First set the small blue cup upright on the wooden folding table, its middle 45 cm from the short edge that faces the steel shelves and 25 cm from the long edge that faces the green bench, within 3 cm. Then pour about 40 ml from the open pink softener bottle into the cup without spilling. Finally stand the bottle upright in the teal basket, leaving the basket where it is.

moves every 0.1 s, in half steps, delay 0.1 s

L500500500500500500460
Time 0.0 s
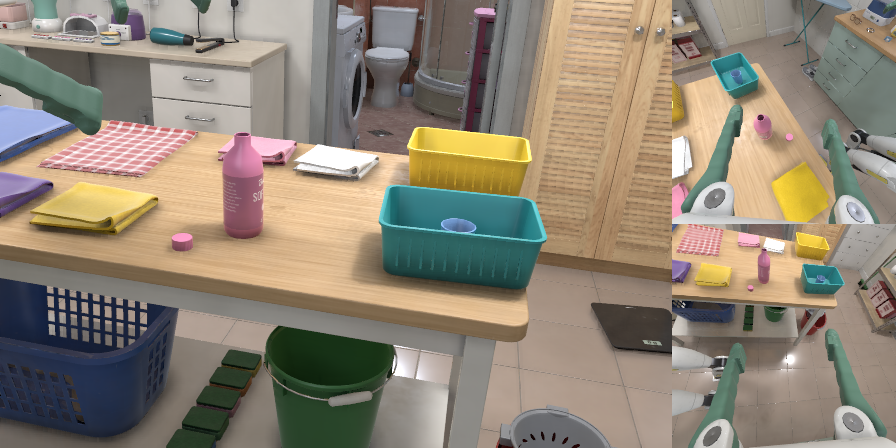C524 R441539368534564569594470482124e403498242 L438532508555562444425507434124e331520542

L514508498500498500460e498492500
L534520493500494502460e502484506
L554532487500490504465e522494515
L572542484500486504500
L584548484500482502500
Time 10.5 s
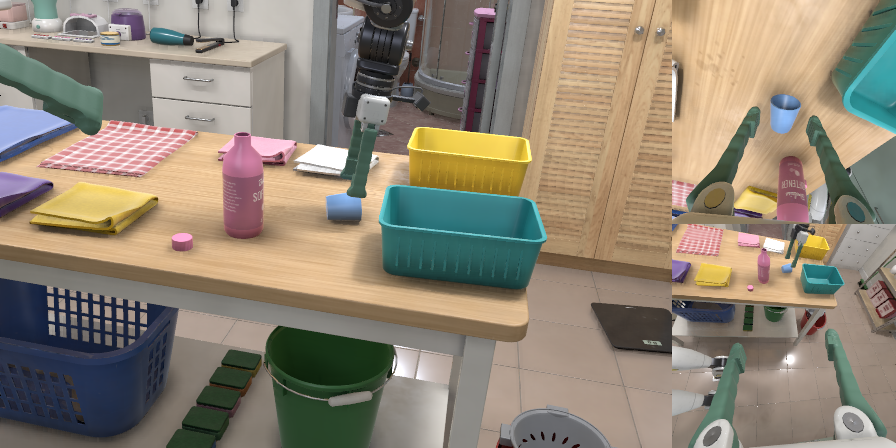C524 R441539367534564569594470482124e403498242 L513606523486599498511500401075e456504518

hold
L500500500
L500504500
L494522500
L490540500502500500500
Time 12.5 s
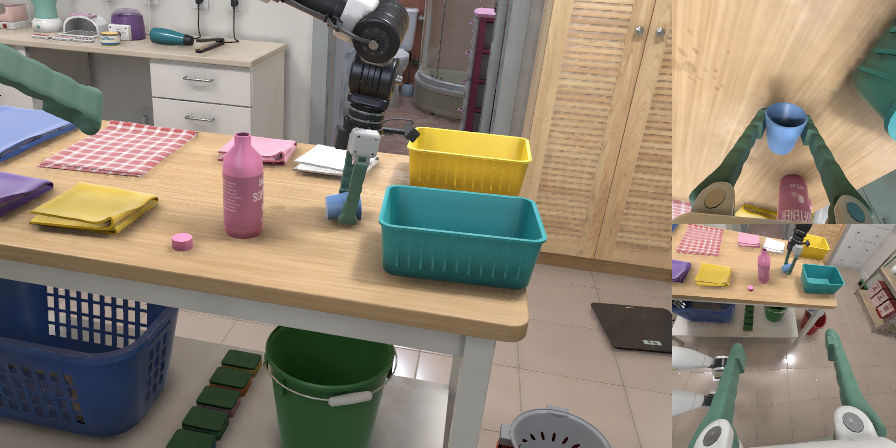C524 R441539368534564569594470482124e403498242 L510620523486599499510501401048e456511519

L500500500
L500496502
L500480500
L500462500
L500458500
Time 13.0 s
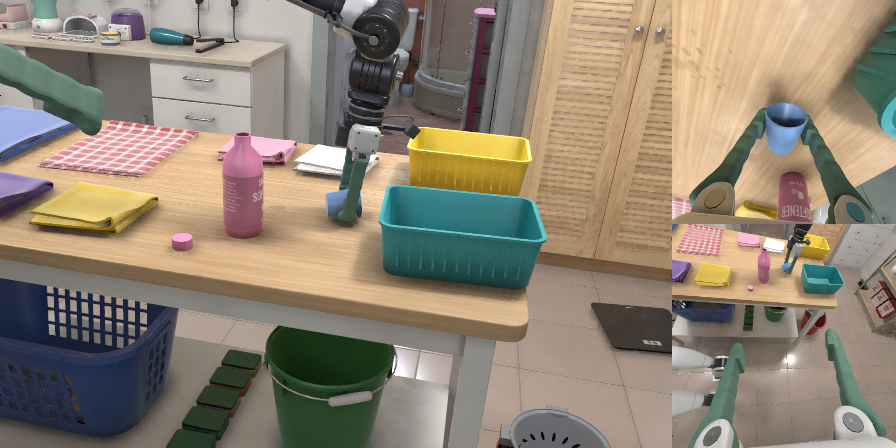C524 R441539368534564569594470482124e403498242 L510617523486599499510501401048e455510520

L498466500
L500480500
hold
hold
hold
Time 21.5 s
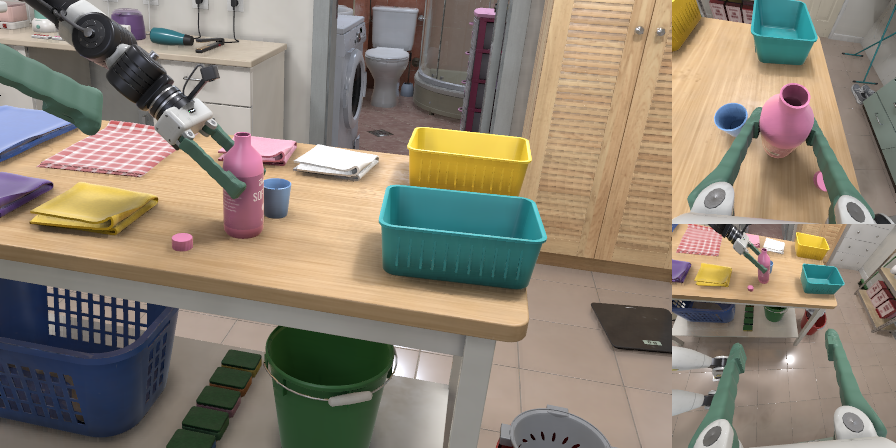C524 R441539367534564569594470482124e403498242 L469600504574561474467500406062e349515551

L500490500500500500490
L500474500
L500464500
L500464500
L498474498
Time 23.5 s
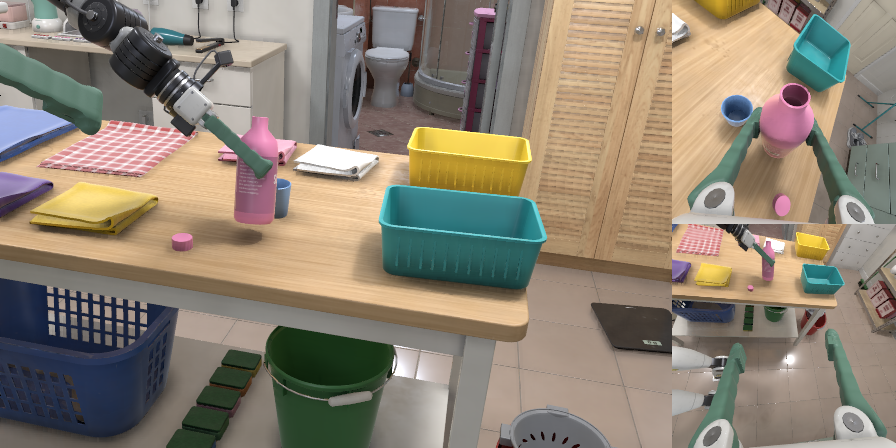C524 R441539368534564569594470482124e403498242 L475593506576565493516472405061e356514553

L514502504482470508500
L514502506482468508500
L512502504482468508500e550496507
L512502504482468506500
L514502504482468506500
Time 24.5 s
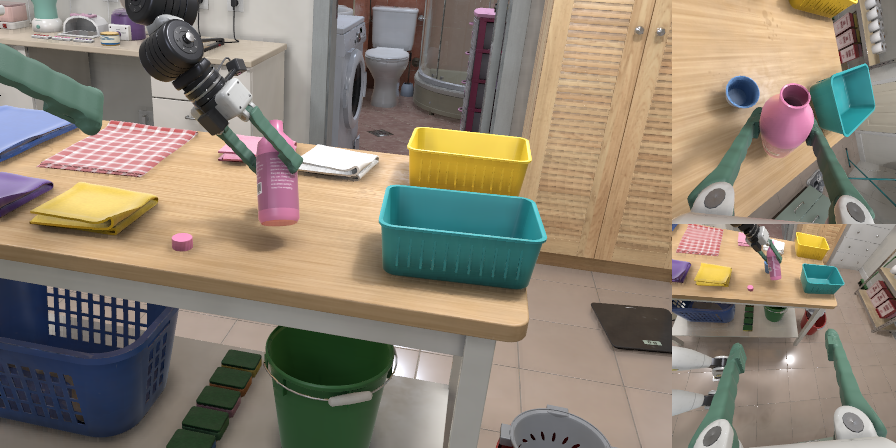C524 R441539368534564569594470482124e403498242 L482595509564576511567451444061e384510556

L512504504482466508500
L512502504482468506500
L512502502482468506500
L512504502480470506500
L512508500478472504500
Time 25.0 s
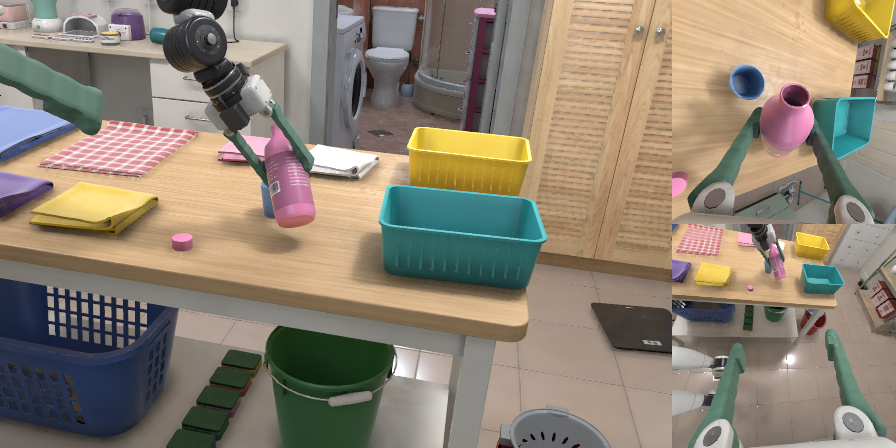C524 R441539368534564569594470482124e403498242 L486596509555582515583449475061e399509554

L512510500476476501500
L510512498474480499500
L508514496472486497500
L506514494472490493500
L506514492472492491500e448506509
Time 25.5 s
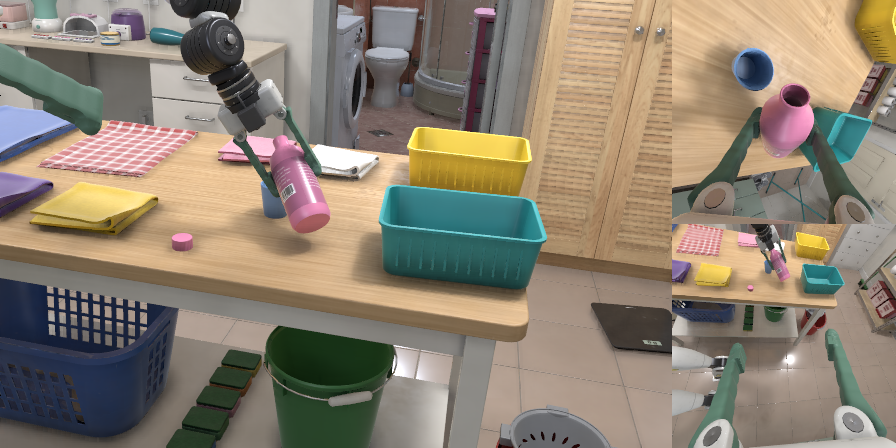C524 R441539368534564569594470482124e403498242 L489600509552585506585447504061e400509554

L504516494474494489500e446510509
L506514494476498487500
L502514494478500489500
L502510494482500490500
L502508496486500490500
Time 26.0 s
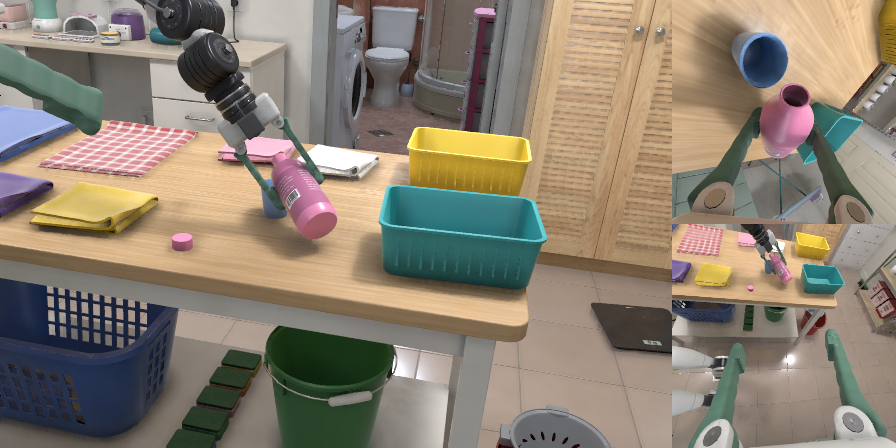C524 R441539368534564569594470482124e403498242 L490604507560579490579442519061e388511556

L502504498492500494500
hold
hold
hold
L500500498496502496500
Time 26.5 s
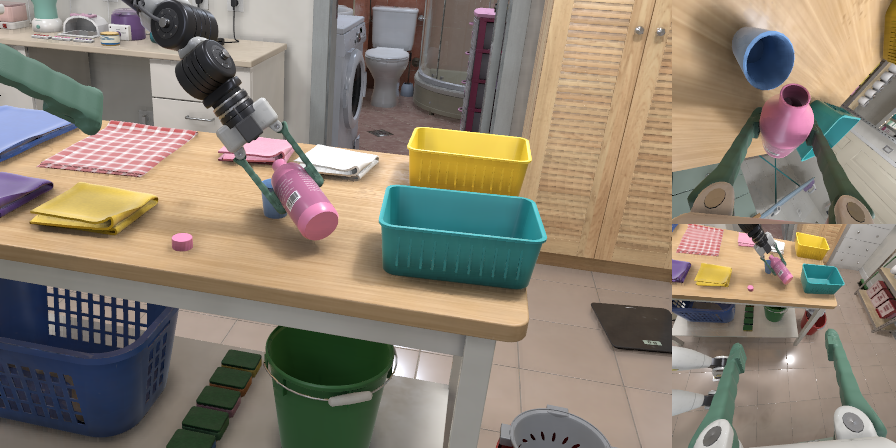C524 R441539368534564569594470482124e403498242 L490605507562577486578441522061e386511556

L500500498492502494500
L500500498490500494500
L500496498490500494500
L500494500490500494500
L500496500492500496500
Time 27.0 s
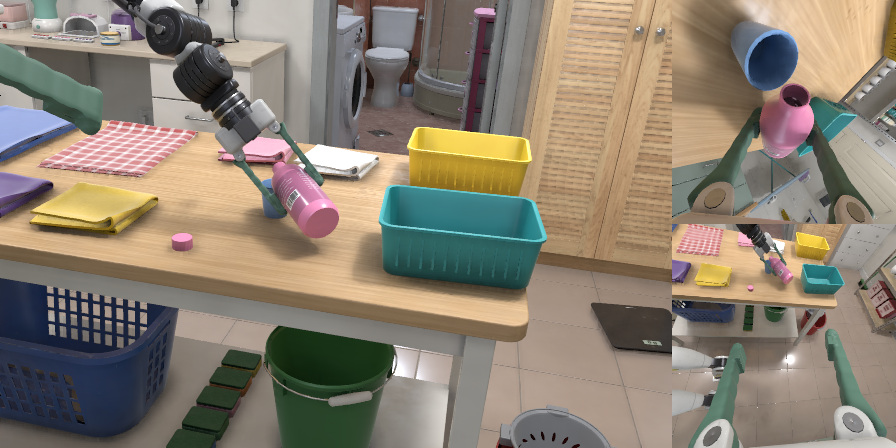C524 R441539368534564569594470482124e403498242 L491605506566573480575439526061e383511556

hold
L500498500498500498500
hold
hold
hold
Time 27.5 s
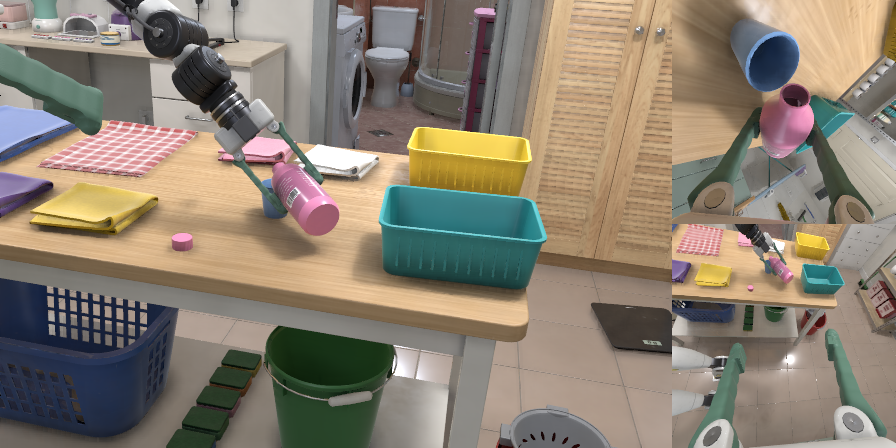C524 R441539368534564569594470482124e403498242 L491605506567571478574439528061e381511556

hold
hold
hold
hold
hold
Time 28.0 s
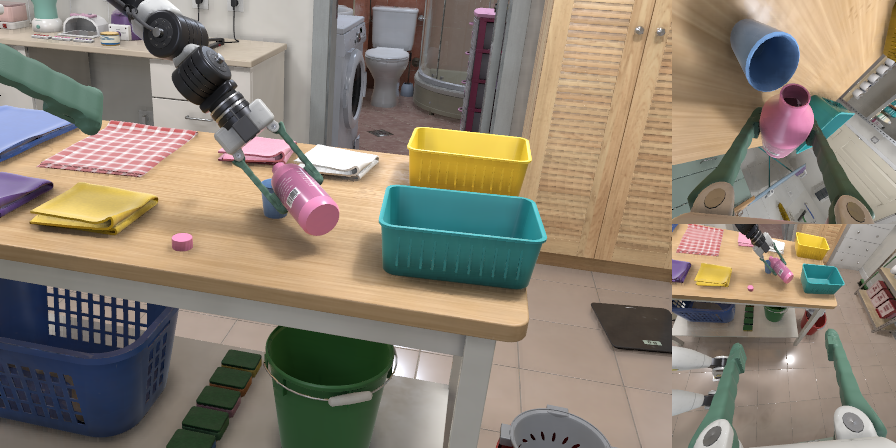C524 R441539368534564569594470482124e403498242 L491605506567571478574439528061e381511556

hold
hold
hold
hold
L500498498496500498500
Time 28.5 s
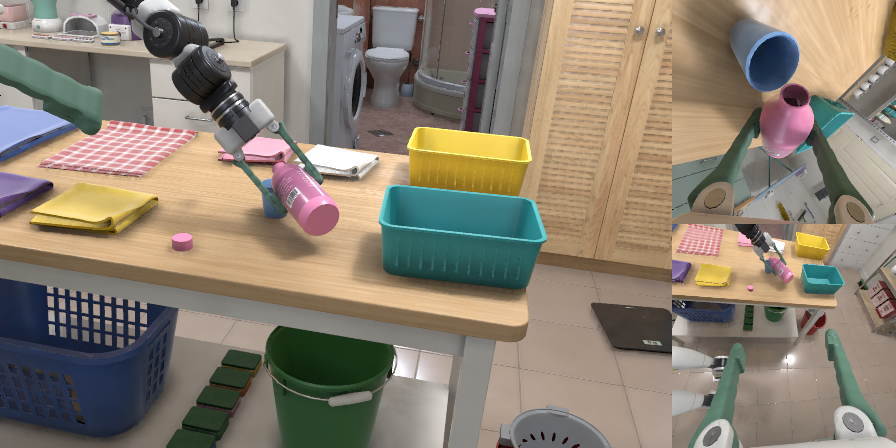C524 R441539368534564569594470482124e403498242 L491605506567571478574439528061e381511556

L500496498494500498500
L500496500492500498500
L498494498492500496500
L498496500494500496500
L500496500494500496500
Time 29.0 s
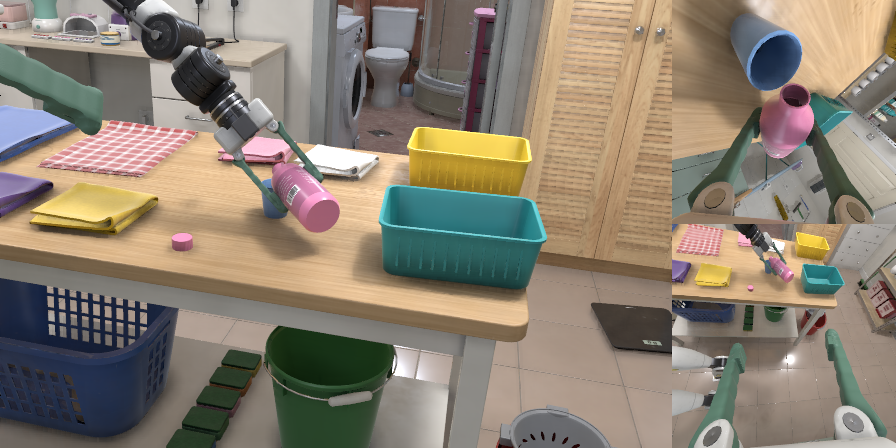C524 R441539368534564569594470482124e403498242 L491604506568568474573439531061e380511556

L500496500
hold
hold
hold
hold
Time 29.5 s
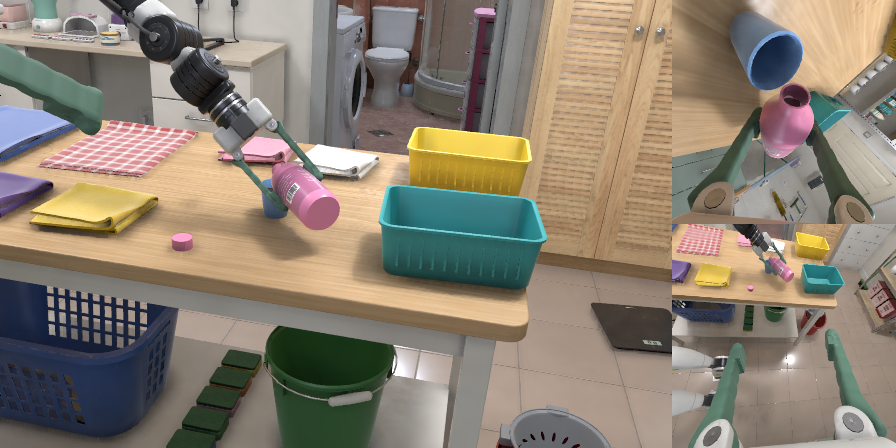C524 R441539368534564569594470482124e403498242 L491604506569567473572439532061e379511556

hold
hold
hold
hold
hold
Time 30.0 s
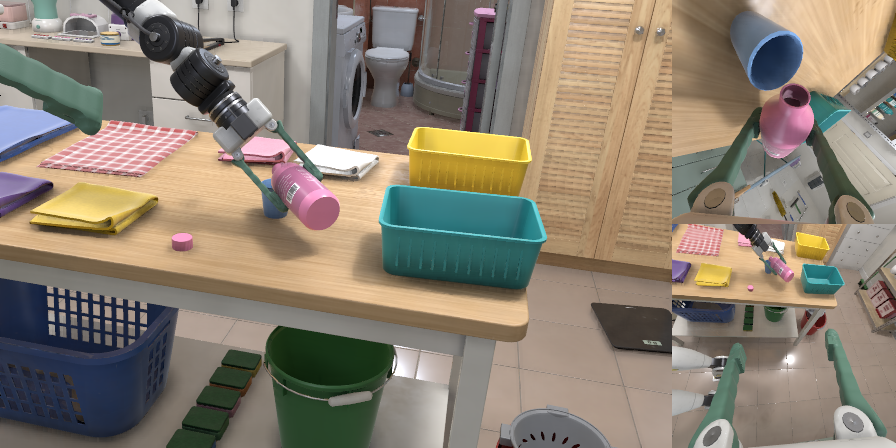C524 R441539368534564569594470482124e403498242 L491604506569567473572439532061e379511556

hold
L500498500496500498500
L500498500494500496500
L500496502492500496500
L500494500492500496500
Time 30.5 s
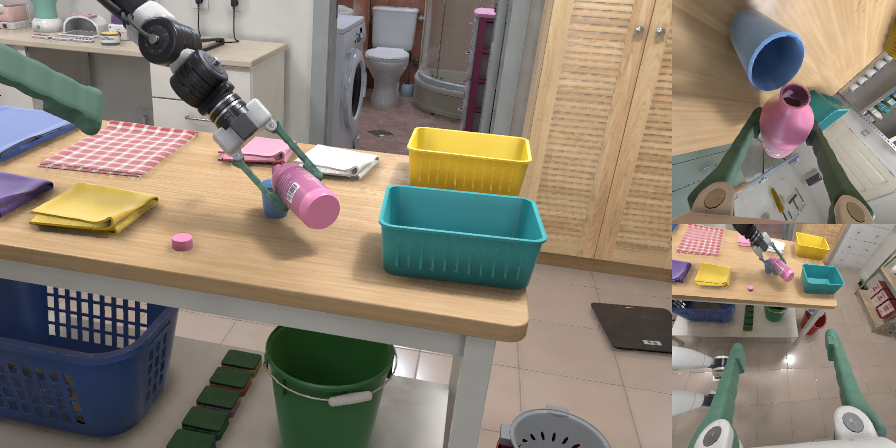C524 R441539368534564569594470482124e403498242 L491604506570565471571439534061e379511556

L498494500492500496500
L500496500494500496500
L500498500
hold
hold
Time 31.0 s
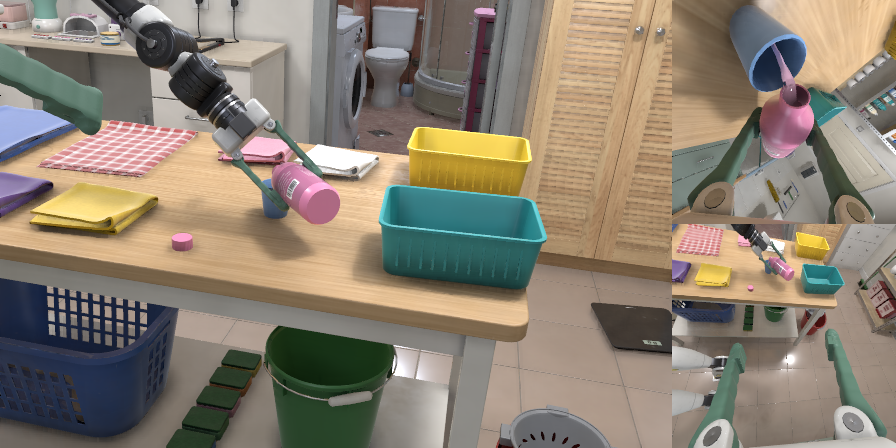C524 R441539368534564569594470482124e403498242 L491603506572562468570439537061e377512556

L498498500
hold
hold
hold
hold
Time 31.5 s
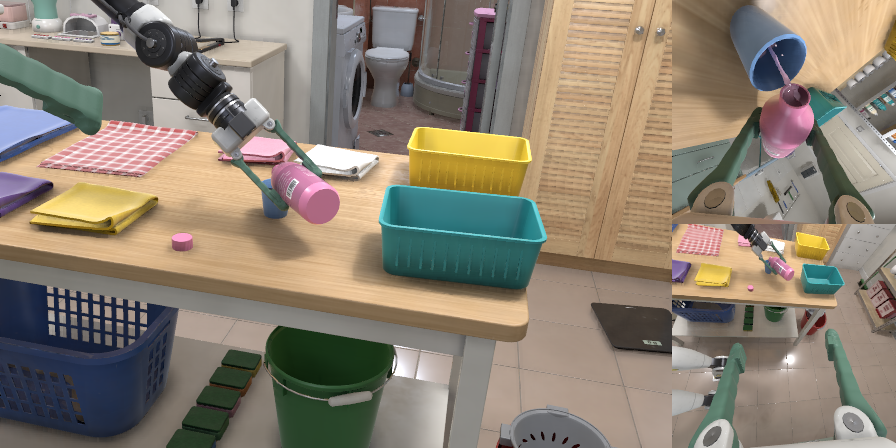C524 R441539368534564569594470482124e403498242 L491603506571562468570439537061e377512556

hold
hold
hold
hold
hold
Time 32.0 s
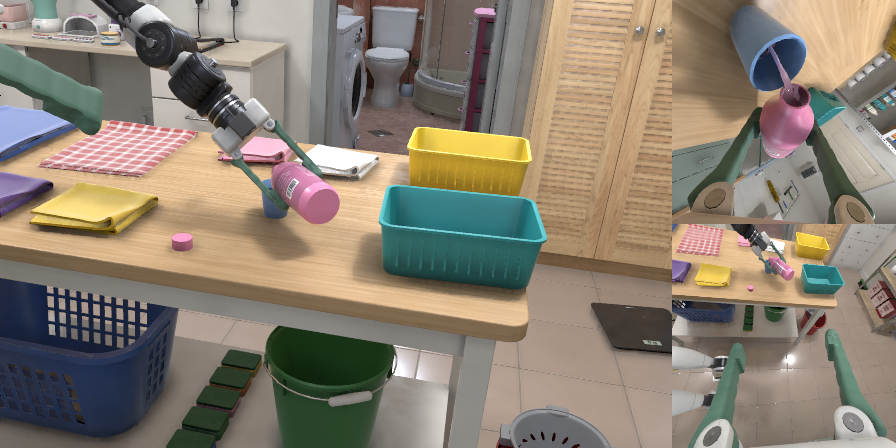C524 R441539368534564569594470482124e403498242 L491603506571562468570439537061e377512556

hold
hold
hold
hold
hold
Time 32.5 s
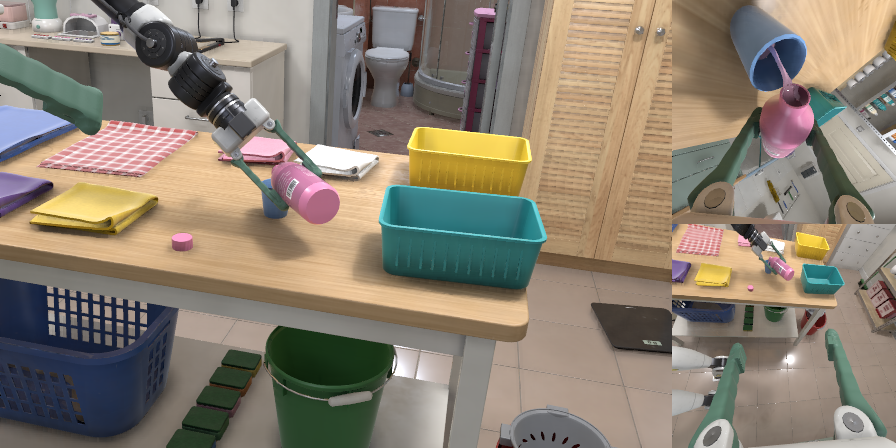C524 R441539368534564569594470482124e403498242 L491603506571562468570439537061e377512556

hold
hold
hold
hold
hold
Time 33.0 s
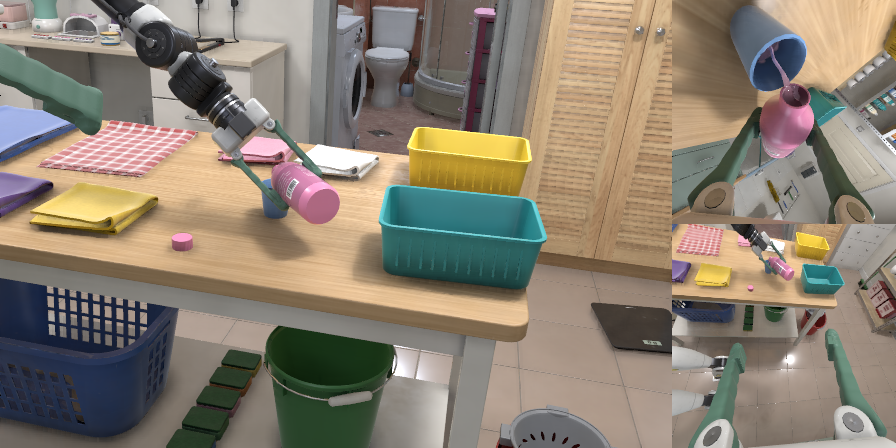C524 R441539368534564569594470482124e403498242 L491603506571562468570439537061e377512556

hold
hold
hold
hold
hold
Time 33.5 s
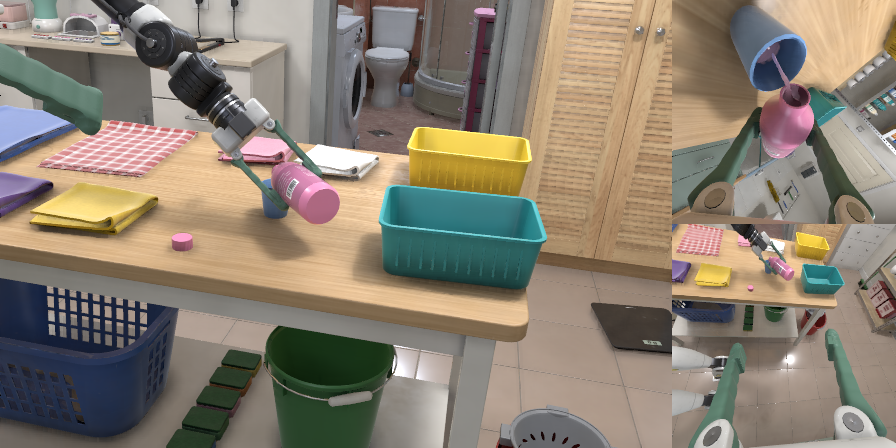C524 R441539368534564569594470482124e403498242 L491603506571562468570439537061e377512556

hold
hold
hold
hold
hold
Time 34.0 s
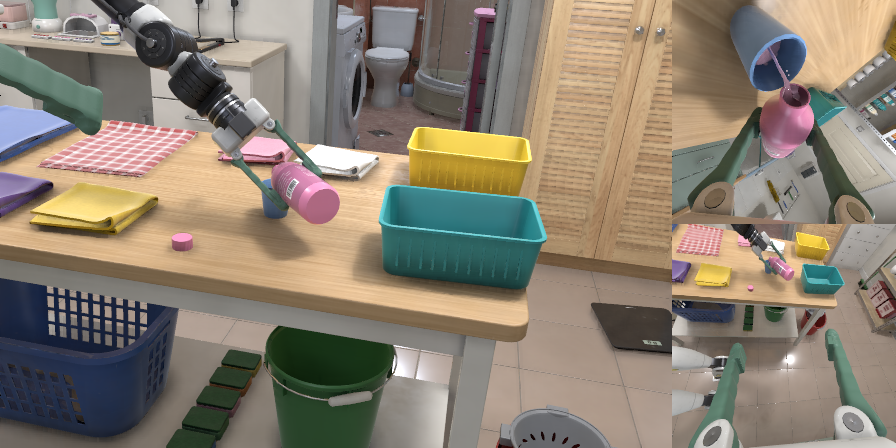C524 R441539368534564569594470482124e403498242 L491603506571562468570439537061e377512556

hold
hold
hold
hold
hold
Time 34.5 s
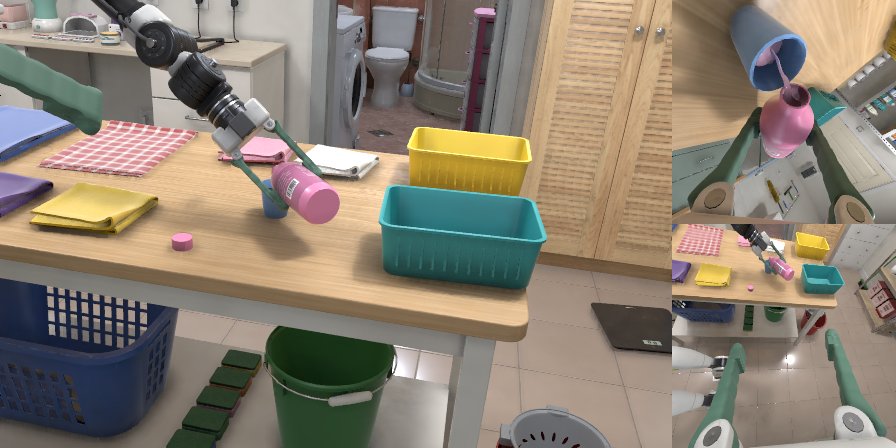C524 R441539368534564569594470482124e403498242 L491603506571562468570439537061e377512556

hold
hold
hold
hold
hold
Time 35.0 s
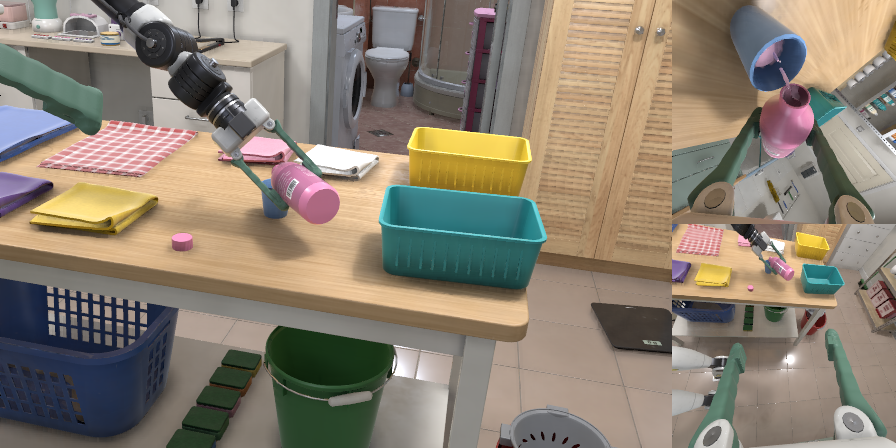C524 R441539368534564569594470482124e403498242 L491603506571562468570439537061e377512556

hold
hold
hold
hold
hold
